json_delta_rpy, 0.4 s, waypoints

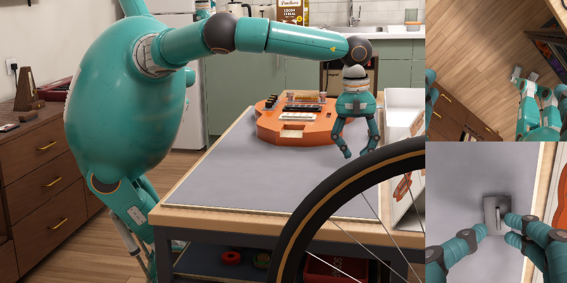R 477 -619 917, 2 -2 -100, 93 -37 3, 18, tips 0 -18 145, 12 17 147, -12 17 146. L 289 452 1055, 0 0 -100, 34 -94 0, 126, tips 0 75 145, 12 -74 147, -12 -74 147. Base. Camera -38 -1761 1324, 15 95 -29, 99 -17 -4

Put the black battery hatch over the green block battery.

{"right": {"position": {"x": 3.6, "y": 1.6, "z": -15.3}, "rotation": {"roll": 0.3, "pitch": -1.8, "yaw": -0.5}, "grip": 0.10, "thumb": {"thumb_x": 0.0, "thumb_y": 3.1, "thumb_z": 0.0}, "index": {"index_x": 0.0, "index_y": -2.1, "index_z": 0.0}, "middle": {"middle_x": 0.0, "middle_y": -2.0, "middle_z": 0.0}}, "left": {"position": {"x": 0.0, "y": -0.2, "z": 0.0}, "rotation": {"roll": 0.0, "pitch": 0.0, "yaw": -0.1}}, "base": {"forward": 0.0, "left": 0.1, "turn_left": 0.0}}
